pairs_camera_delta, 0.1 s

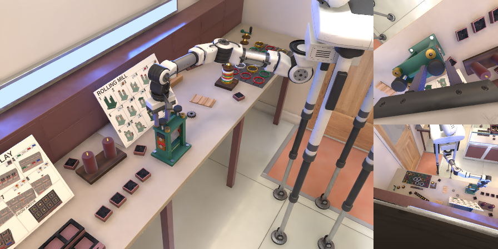R -101 -16 1355, 0 75 66, -78 41 -47, 43. Base. Camera 1110, 0 -75 -66

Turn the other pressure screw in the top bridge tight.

position x=+0 y=+0 z=+0 rotation rx=+0.0 ry=-22.9 rz=-20.2 | base forward=+0 left=+0 turn_left=+0.0
